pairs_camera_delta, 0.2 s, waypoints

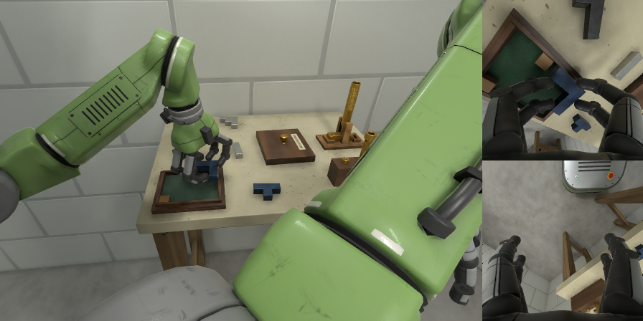R 194 108 326, -1 82 58, -76 -38 53, 126, tips 18 -74 147, 18 74 147, -18 74 147, -18 -74 147. L -77 23 571, 14 71 69, 63 -60 49, 30, tips 19 27 131, 18 -19 131, -18 -20 131, -18 26 131. Base. Camera 383, 0 -81 -58

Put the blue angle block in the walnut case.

R: position x=+0 y=+0 z=+0 | L: position x=-1 y=+1 z=+1 rotation rx=+0.1 ry=-0.4 rz=-0.1 grip=-14 thumb thumb_x=+0 thumb_y=-9 thumb_z=-4 index index_x=+0 index_y=+12 index_z=-6 middle middle_x=+0 middle_y=+12 middle_z=-6 ring ring_x=+0 ring_y=-12 ring_z=-5 | base forward=+0 left=+0 turn_left=+0.0
